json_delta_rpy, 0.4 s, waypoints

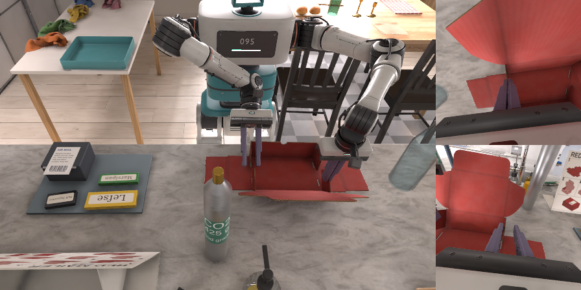R 498 0 98, 83 -3 -55, -3 -100 1, 30. L 534 233 72, -14 0 -99, -3 -100 0, 2. Base. Camera 1107 -127 776, -71 3 -70, 2 100 2

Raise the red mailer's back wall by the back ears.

{"right": {"position": {"x": -18.9, "y": -48.7, "z": 21.2}, "rotation": {"roll": -1.4, "pitch": 15.1, "yaw": -1.2}, "grip": 0.00}, "left": {"position": {"x": -27.3, "y": 1.9, "z": -7.9}, "rotation": {"roll": -0.5, "pitch": -23.0, "yaw": -0.1}, "grip": 0.00}, "base": {"forward": -0.3, "left": 0.0, "turn_left": 0.0}}
